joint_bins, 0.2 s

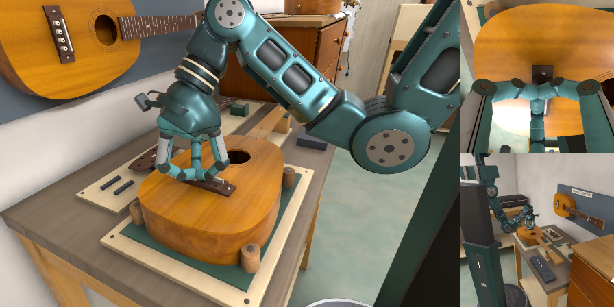R joints 37 11 118 31 -100 141, 408 -175 90, 1 0 -100, -96 -28 -1, 0, tips 0 -6 135, 6 4 135, -6 4 136. Torso joints 745. Base. Camera 457 192 343, -25 -83 -50, -95 30 -2

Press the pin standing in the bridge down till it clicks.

129 131 138 130 117 135 15 128 128 128 128 128 128 128 128 128 128 128 128 128
